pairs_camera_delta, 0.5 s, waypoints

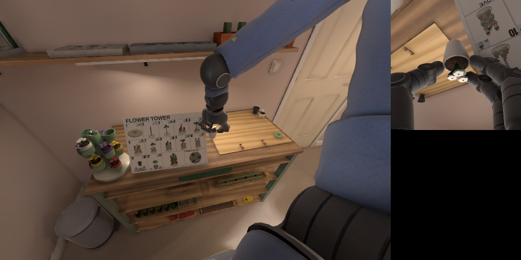R 93 -8 687, 9 39 92, -92 -32 22, 37, tips 0 -31 177, 15 31 179, -15 26 178. Base. Head -25 39. Camera 648, 0 -77 -63

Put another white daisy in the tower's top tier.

position x=-20 y=-18 z=-9 rotation rx=-4.0 ry=+1.9 rz=-0.7 grip=-15 thumb thumb_x=+0 thumb_y=+5 thumb_z=-1 index index_x=+0 index_y=-6 index_z=-1 middle middle_x=+0 middle_y=-2 middle_z=+0 | base forward=+0 left=+0 turn_left=+0.0 | head pan=+0.1 tilt=+0.0
